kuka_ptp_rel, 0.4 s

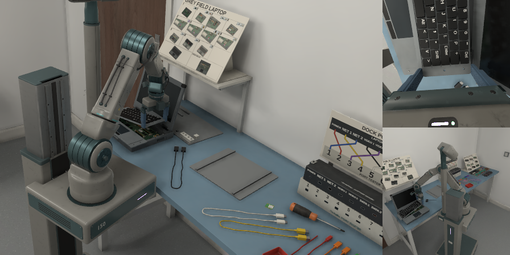R joints -92 35 17 100 -12 47 129, -78 503 99, -2 0 -100, 24 97 -1, 107. Torso joints 491. Base. Camera 963 -824 1013, -47 74 -48, 82 57 8

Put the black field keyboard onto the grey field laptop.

PTP_REL {A1 -0.23, A2 3.19, A3 -1.27, A4 1.51, A5 -1.07, A6 -4.71, A7 0.17}
GRIP(89.5)
